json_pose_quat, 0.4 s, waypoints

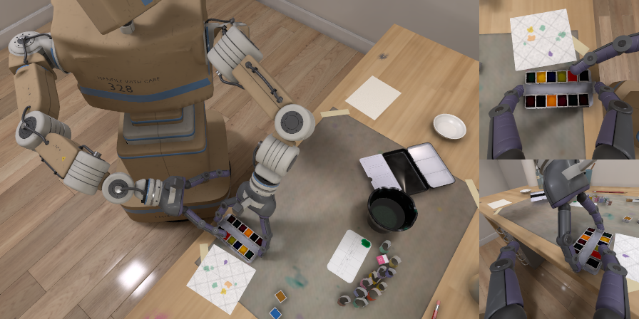R 538 213 46, 8 94 -34, 98 -13 -13, 126, tips 0 -74 146, 0 74 147. L 608 247 15, 35 -35 -87, -70 -71 0, 114, tips 0 66 147, 0 -65 147. Camera 884 219 802, -52 5 -85, 10 100 0
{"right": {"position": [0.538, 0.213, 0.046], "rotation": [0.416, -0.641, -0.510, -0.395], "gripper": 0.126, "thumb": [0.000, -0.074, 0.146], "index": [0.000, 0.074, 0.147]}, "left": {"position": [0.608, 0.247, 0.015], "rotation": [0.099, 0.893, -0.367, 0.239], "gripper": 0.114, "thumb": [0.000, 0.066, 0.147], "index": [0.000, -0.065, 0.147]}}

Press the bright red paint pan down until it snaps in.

{"right": {"position": [0.534, 0.219, 0.032]}, "left": {"position": [0.608, 0.247, 0.014], "rotation": [0.098, 0.894, -0.368, 0.238], "gripper": 0.099, "thumb": [0.000, 0.054, 0.149], "index": [0.000, -0.048, 0.149]}}
